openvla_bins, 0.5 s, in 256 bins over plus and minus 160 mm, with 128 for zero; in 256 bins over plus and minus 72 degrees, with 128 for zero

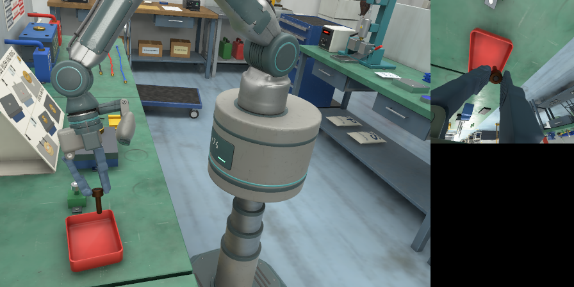R -256 100 796, 17 95 24, 89 -26 39, 23. Camera 620, 12 -88 -47

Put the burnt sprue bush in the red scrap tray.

138 159 103 128 128 129 0
